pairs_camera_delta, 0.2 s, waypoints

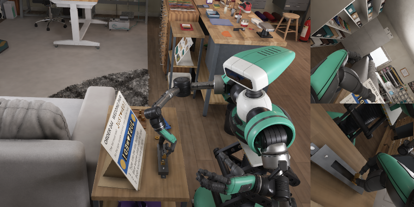R 47 243 1414, -21 95 22, 97 18 14, 2, tips 15 35 125, 16 60 126, 6 44 69, -10 41 61, -21 40 56. L 182 193 927, -70 -50 50, 70 -36 62, 96, tips 15 12 123, 21 -106 124, 4 -106 125, -13 -107 122, -28 -104 102. Base. Camera 1029, 6 -84 -54

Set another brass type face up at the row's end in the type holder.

R: position x=-3 y=+2 z=+0 rotation rx=+0.1 ry=+0.5 rz=+0.4 grip=-2 thumb thumb_x=+1 thumb_y=+5 thumb_z=-1 index index_x=+1 index_y=-4 index_z=-1 middle middle_x=+0 middle_y=+0 middle_z=+0 ring ring_x=-1 ring_y=-1 ring_z=+0 little little_x=+0 little_y=+0 little_z=+0 | L: position x=+0 y=+0 z=+1 rotation rx=-0.1 ry=-0.1 rz=-0.1 | base forward=+0 left=+0 turn_left=+0.0
